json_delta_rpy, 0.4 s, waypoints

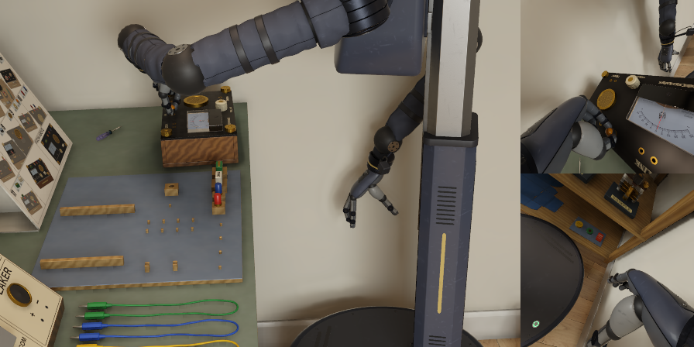R 70 -264 533, -33 -3 -94, 94 7 -33, 96, tips 15 -12 123, 21 106 124, 4 106 125, -13 107 122, -28 104 102. L 528 -40 913, 4 -4 -100, 26 96 -2, 3, tips 16 -35 123, 16 -59 125, 6 -46 63, -10 -42 56, -22 -41 51. Base. Camera -103 1770 1658, 20 -88 -44, -98 -21 -4

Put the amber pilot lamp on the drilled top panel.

{"right": {"position": {"x": 0.0, "y": 0.1, "z": 0.0}, "thumb": {"thumb_x": -0.1, "thumb_y": 0.1, "thumb_z": 0.0}, "index": {"index_x": 0.0, "index_y": -0.1, "index_z": 0.0}, "ring": {"ring_x": 0.0, "ring_y": -0.1, "ring_z": 0.0}}, "left": {"position": {"x": 0.0, "y": -0.1, "z": -3.0}, "grip": 0.00, "thumb": {"thumb_x": 2.5, "thumb_y": -17.8, "thumb_z": -6.9}, "index": {"index_x": 3.1, "index_y": 18.4, "index_z": -7.2}, "middle": {"middle_x": 0.0, "middle_y": 0.0, "middle_z": -0.1}, "ring": {"ring_x": -0.1, "ring_y": -0.6, "ring_z": -0.6}, "little": {"little_x": 0.4, "little_y": 0.0, "little_z": 0.0}}}
